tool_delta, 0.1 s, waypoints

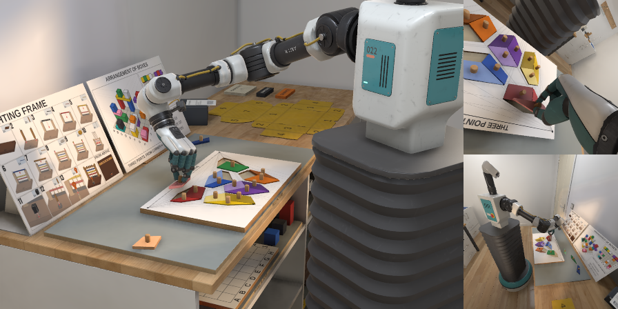R -135 624 1528, -9 99 -8, 81 2 -59, 2, tips 15 35 124, 16 57 125, 7 45 63, -10 42 56, -22 42 51. Base. Camera 1567, 0 34 94, 100 0 0

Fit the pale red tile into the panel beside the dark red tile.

R503501526500500501499t500507498i501493497m500500500r500500500l500500500 B500500500
